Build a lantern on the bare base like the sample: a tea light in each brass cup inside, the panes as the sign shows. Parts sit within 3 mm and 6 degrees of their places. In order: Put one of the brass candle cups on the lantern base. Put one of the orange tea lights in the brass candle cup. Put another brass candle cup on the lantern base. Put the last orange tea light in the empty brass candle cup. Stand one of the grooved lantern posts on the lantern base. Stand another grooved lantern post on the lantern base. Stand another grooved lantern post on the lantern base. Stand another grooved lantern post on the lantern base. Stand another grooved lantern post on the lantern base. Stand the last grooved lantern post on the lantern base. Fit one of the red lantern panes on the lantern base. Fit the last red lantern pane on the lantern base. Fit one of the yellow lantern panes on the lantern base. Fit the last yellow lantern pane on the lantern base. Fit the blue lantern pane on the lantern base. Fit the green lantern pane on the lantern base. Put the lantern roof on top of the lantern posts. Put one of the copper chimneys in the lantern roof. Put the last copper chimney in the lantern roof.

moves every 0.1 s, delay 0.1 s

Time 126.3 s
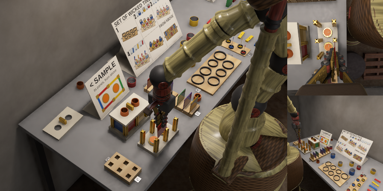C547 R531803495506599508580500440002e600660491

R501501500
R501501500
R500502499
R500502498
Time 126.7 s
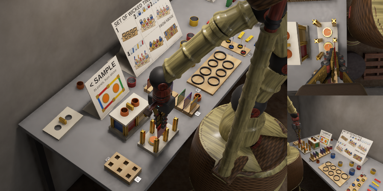C547 R531804495506599508580500440002e599660491

R501503499
R502502500
hold
hold
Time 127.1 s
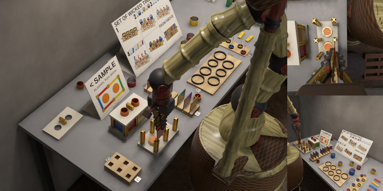C547 R530805495506600508580500440002e598660491

R502499501499500501500
R502500501498500502500
R504501503496500503500
R505504504494500505500
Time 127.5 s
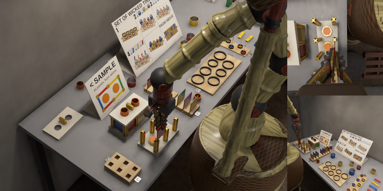C547 R531806495504600506580500440002e598660491

R505515504494500505500
R504526503496500503500
R501529501
R500527500
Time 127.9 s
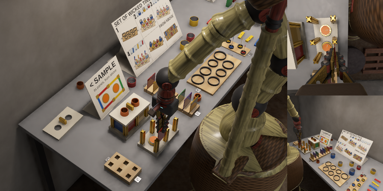C547 R532814496499600499580500440002e597662492

R501521500
R503516500
R503510500
R502505500
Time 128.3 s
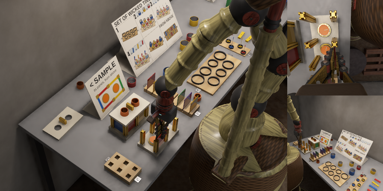C547 R532823496499600499580500440002e588665493

R502502500
R501500500
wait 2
R501499500
hold
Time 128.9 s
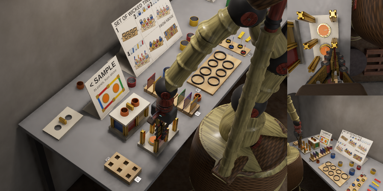C547 R532824496499600499580500440002e586666493

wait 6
R501499500500500500510
hold
hold
hold
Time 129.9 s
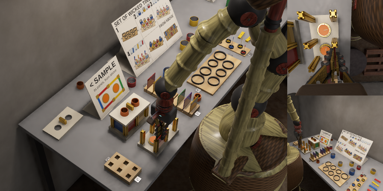C547 R532824496499600499580500440002e586666493

hold
R502498500
R502497500
R502492500500500501500
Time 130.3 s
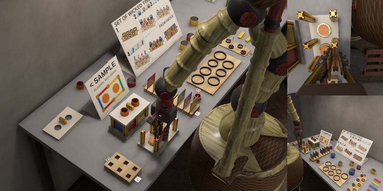C547 R532824496499600499580500440016e586666493

R501485501
R501472504
R500464511
R498467527
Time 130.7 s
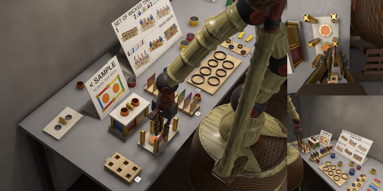C547 R532816497498600499580501440016e592663492

R496476544
R494484554
R493489556
R494492556
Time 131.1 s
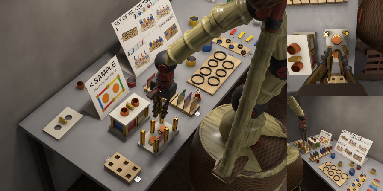C547 R530807515498600498580501440016e598661494

R495495556
R495497556502500499500
R495500557
R495502557
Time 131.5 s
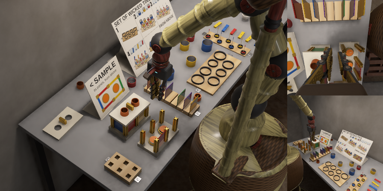C547 R527805538499600498580500440016e591662501

R495505557
R495507556
R495509555
R495512554
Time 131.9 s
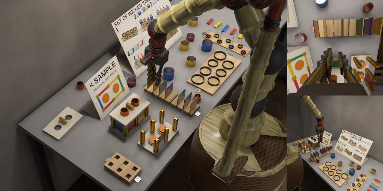C547 R525808562499600499580500440016e583665512

R495515552
R496518546
R497521536
R500523519
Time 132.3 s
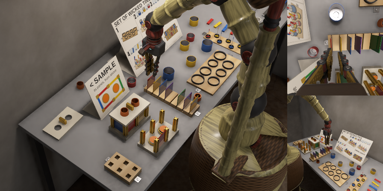C547 R523815582500600499580500440016e575671526

R501524506
R501522500
R501518499501500500500
R501512500
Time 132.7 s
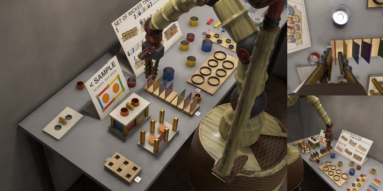C547 R522824585500600500580500440016e570677533

R501506500
hold
hold
R501498499500501500484
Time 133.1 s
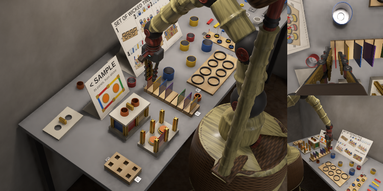C547 R522827585500600500580500440016e569679535

hold
R501499500500500500500
hold
hold
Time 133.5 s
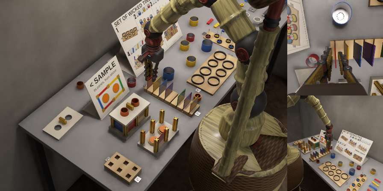C547 R522827585500600500580500440016e569679535

hold
hold
hold
hold
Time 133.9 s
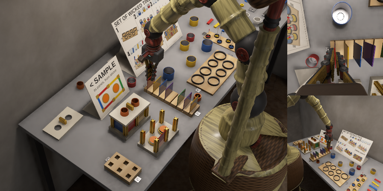C547 R522827585500600500580500440002e569679535

hold
hold
R501495500
R501491500
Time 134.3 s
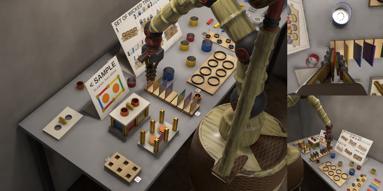C547 R522827585500600500580500440002e569679535

R501483500
R501475499
R501463497
R500454493
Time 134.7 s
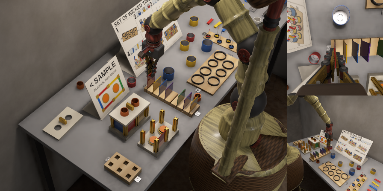C547 R522820585500600500580500440002e571676532

R500452482
R499457469501500499500
R498462459
R498466454501500498500
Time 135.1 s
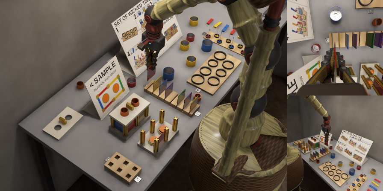C547 R522801576500600502580501440002e579667520

R498472452501500498500
R497476450
R498480448500500499500
R498484446500500499500
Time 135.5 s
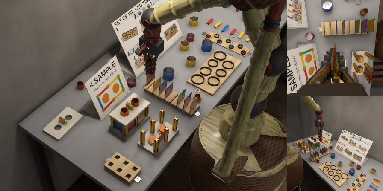C547 R520790556502600504580501440002e588661506

R498491445500500499500
R498496445500499499500
R498502445500499499500
R498506445501500499500
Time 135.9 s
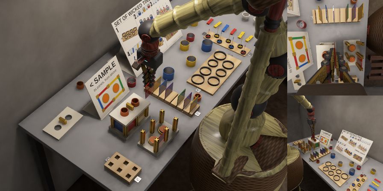C547 R519788533503600507580501440002e595659497

R499513448
R498517452500500499500
R499520461
R500520471
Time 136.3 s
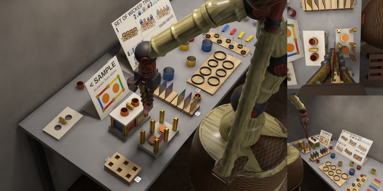C547 R517793512505599509580501440002e595659493

R501517483
R501512492
R501507498
R502504500500500500500
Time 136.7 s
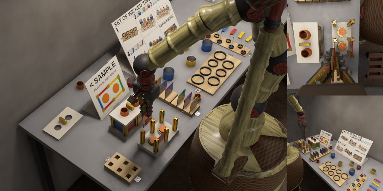C547 R517800506505600508580500440002e590661493

hold
hold
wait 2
R501499500
R501499499500500501500
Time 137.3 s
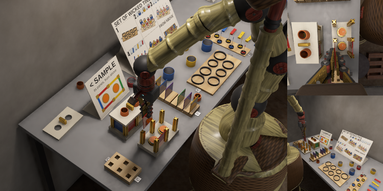C547 R517801506505600508580500440002e589661493

R502500499499500501500
R502500499
R502501500499500501500
R502502500
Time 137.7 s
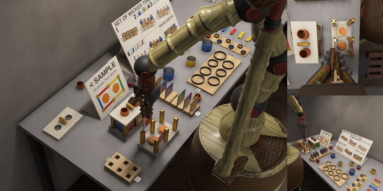C547 R517802505505600507580501440002e589661493

R502502500
R501501500
R500502499
R500502499
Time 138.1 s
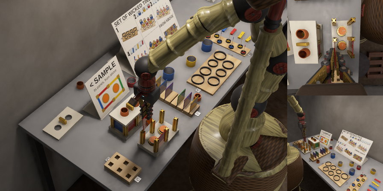C547 R517803505504600507580501440002e589662493

R502498500
hold
hold
R501499500
hold
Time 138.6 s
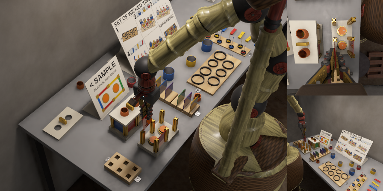C547 R517803505504600507580501440002e588662493

hold
R502495499
R502492500
R502492500
R502495501
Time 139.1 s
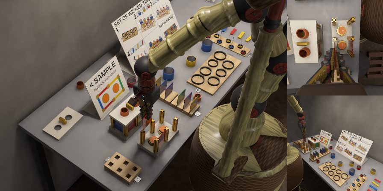C547 R517802505504600507580501440002e589661493

hold
R501498500
hold
hold
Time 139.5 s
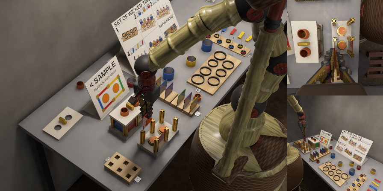C547 R517801505504600507580501440002e590661493

hold
hold
R502498501501499500500
hold
R502499500501500499500
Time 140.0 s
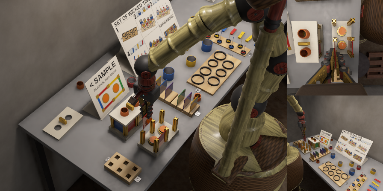C547 R517801505504600508581501441002e590661493

R502501500501500499500
R501503500
R501503500
R501502500
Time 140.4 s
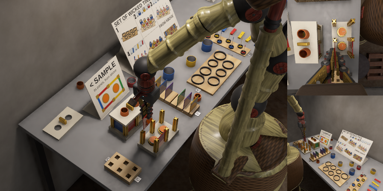C547 R517802505505599509581501441002e589661493

R501501500
R501502499
R501503499
R501498500
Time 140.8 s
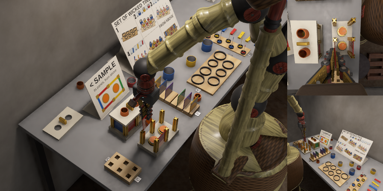C547 R516803505505600509581501441002e588662493

hold
R501499500
hold
hold
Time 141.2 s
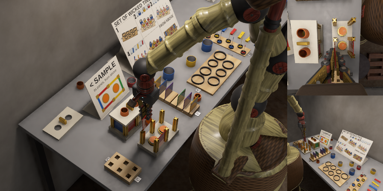C547 R516803505505599509581501441002e588662493

hold
R502498500
R501496500
R501493500
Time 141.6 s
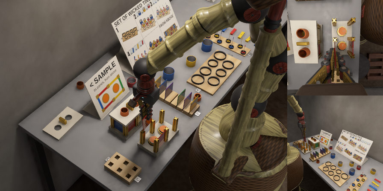C547 R517803505505599509581501441002e588662493

R502492500
R503493501
hold
R501497501
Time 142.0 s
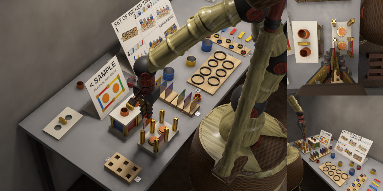C547 R517801505505599509581501441002e589661492

hold
hold
R502498500
hold
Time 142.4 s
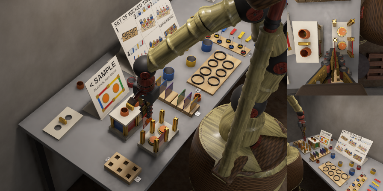C547 R517801505505599509581501441002e589661493

hold
hold
R501499500
R501500500500501500500
R502502500
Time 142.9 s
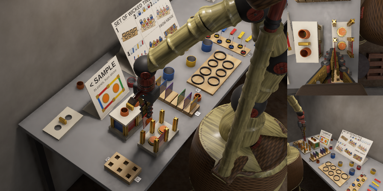C547 R517801505505599509581501441002e590661493

R502503500
R502503500
hold
R501501500
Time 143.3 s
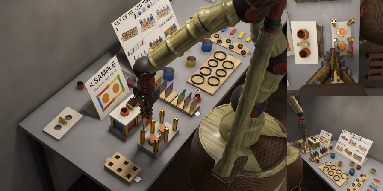C547 R517802505505599509580501440002e588662493

R501502499
R500503499
R501498500
hold
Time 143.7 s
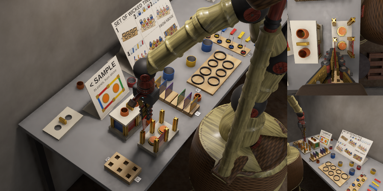C547 R516803505505600509580501440002e588662493

R502499500
hold
hold
hold
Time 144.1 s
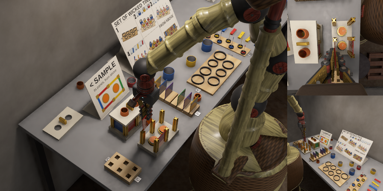C547 R516803505505599509580501440002e588662493

hold
R502496501
R503494502
R503494502
R503496501
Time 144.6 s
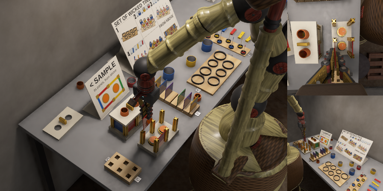C547 R517802505505599509580501440002e588662493

hold
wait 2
R501499501
R501500501500499500500
R501502501
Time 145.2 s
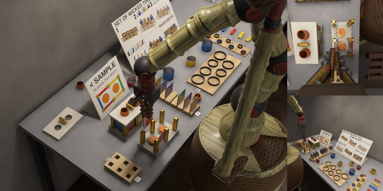C547 R517802506505599509580501440002e589661493

R501502500
R501502500
hold
R501501499
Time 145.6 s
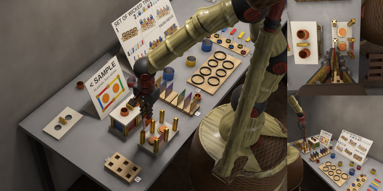C547 R517803506505599509581501441002e588662493

R501502498
R501503499
R501503500
hold
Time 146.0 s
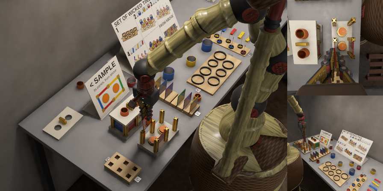C547 R517804505506599509581501441002e587662493

hold
hold
R502499501499500501500
R503500502498500502500
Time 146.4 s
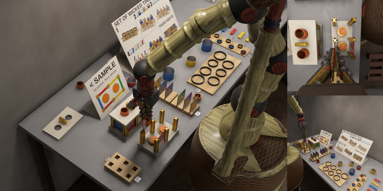C547 R517805505505599509581501441002e586662493

R504502503496500504500
R505505504494500505500
R505516504495500504500
R503526502497500502500
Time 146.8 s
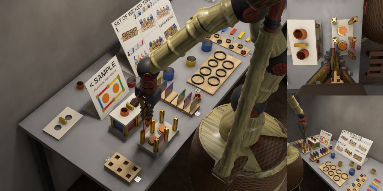C547 R518807506501600503581501441002e588662494

R501529500
R500526500
R502520500500500501500
R503515500
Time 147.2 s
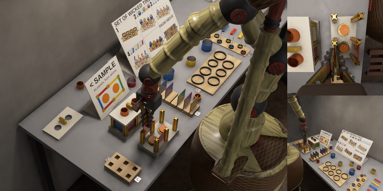C547 R517818507500600501581501441002e580666496

R503509500
R502505500
hold
hold
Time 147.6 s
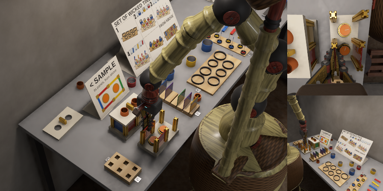C547 R518824507499600501581501441002e576668497

hold
R501499500500500500510
hold
hold
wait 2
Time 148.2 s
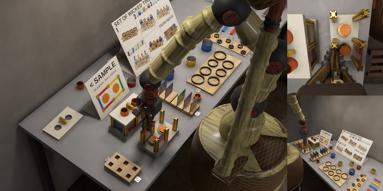C547 R518824507499600501581501441004e576668497

hold
R502497501
R502492501
R502485501
